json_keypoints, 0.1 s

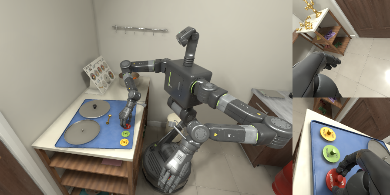R 417 -29 27, 0 0 -100, 87 50 0, 28, tips 15 25 124, 23 68 125, 6 68 125, -10 40 65, -22 39 60. L 378 453 167, 0 0 -100, -94 -34 0, 96, tips 15 12 123, 21 -106 124, 4 -106 125, -13 -107 122, -28 -104 102. Base. Camera 620 681 747, -37 -75 -55, -91 41 5
{"right": {"points": [416.6, -29.5, 147.5, 395.9, -41.4, 27.5, 437.8, -17.5, 27.5], "thumb": [14.8, 25.0, 124.2], "index": [23.5, 68.1, 125.4], "middle": [6.1, 68.4, 125.4], "ring": [-9.6, 39.7, 65.5], "little": [-21.7, 39.0, 59.9]}, "left": {"points": [377.5, 453.7, 287.4, 323.0, 433.6, 167.4, 432.2, 472.7, 167.4], "thumb": [15.1, 12.0, 123.1], "index": [21.1, -105.7, 124.2], "middle": [4.0, -106.2, 125.3], "ring": [-12.5, -106.9, 121.6], "little": [-28.1, -104.4, 102.2]}, "base": [0.0, 0.0, 0.000]}

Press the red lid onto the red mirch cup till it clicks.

{"right": {"points": [416.8, -29.5, 146.4, 399.8, -39.4, 26.5, 433.8, -20.0, 26.4], "thumb": [14.8, 30.0, 124.2], "index": [23.5, 63.1, 125.4], "middle": [6.1, 63.4, 125.4], "ring": [-9.6, 39.8, 65.0], "little": [-21.4, 39.0, 59.5]}, "left": {"points": [377.9, 453.6, 286.8, 323.4, 433.5, 166.9, 432.6, 472.7, 166.8]}}
